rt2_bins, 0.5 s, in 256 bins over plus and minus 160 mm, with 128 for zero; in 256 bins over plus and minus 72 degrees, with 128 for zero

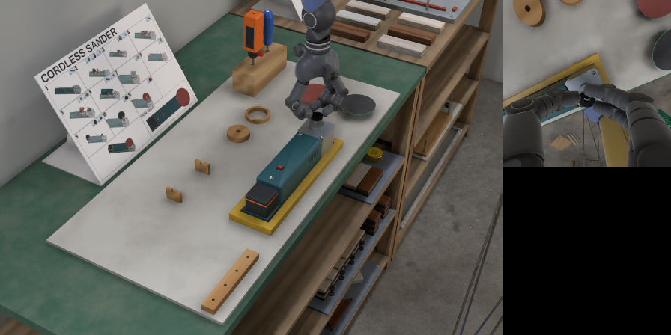R 574 -310 122, -2 3 -100, -76 -65 0, 12, tips 0 -22 160, 15 4 159, -15 21 161. Base. Camera 438 1167 1158, 15 -76 -63, -98 -19 0

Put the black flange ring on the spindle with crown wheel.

0 128 128 124 128 128 128 255 128 128 128 128 128 128 128 128 128 128 128 128
